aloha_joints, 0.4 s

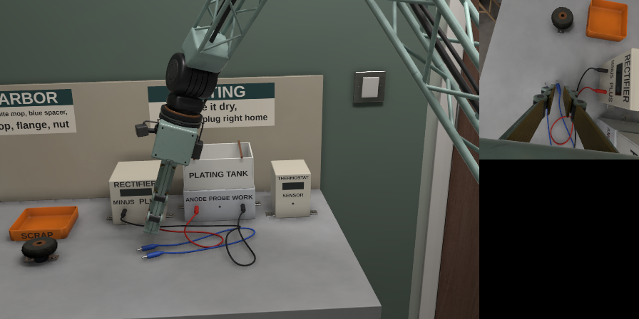R joints -14 33 106 25 31 -68, 795 260 72, 15 26 -95, 87 -49 0, 24. Torso joints 22. Base. Camera -244 693 584, 80 -51 -32, -55 -84 -2
[-0.236, 0.576, 1.849, 0.435, 0.546, -1.180, 0.13, 0.022, 0.000, 0.000, 0.000]

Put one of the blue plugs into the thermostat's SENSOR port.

[-0.210, 0.622, 1.799, 0.503, 0.637, -1.517, 0.13, 0.022, 0.000, 0.000, 0.000]
